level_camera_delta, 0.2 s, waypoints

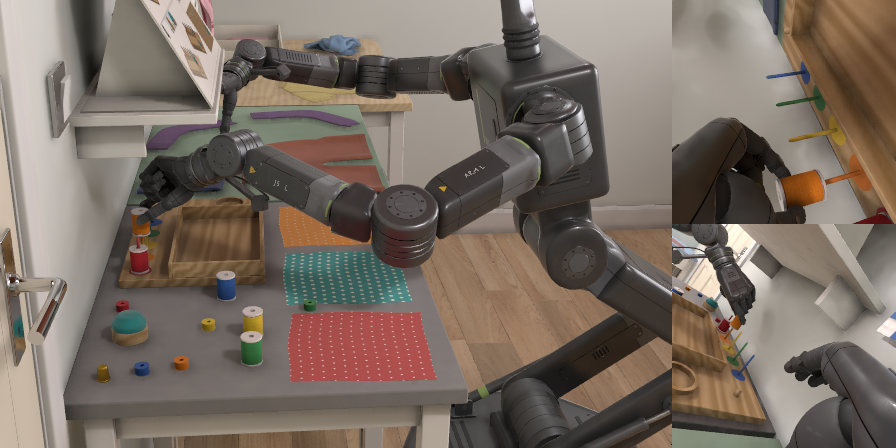R -255 569 1926, -22 82 -53, -32 -57 -75, 96, tips 15 -12 123, 21 106 124, 4 106 125, -13 107 122, -28 104 102. L -325 602 1523, -77 60 -21, 26 0 -97, 13, tips 15 -28 124, 15 -68 125, 6 -45 63, -10 -42 56, -22 -41 51. Base. Camera 1478, 0 38 93, 100 0 0

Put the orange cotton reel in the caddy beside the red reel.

R500500500500500500500t500500500 L500516500500500500487t500491498i501510498m500500500r500500500l501501501 B500500500
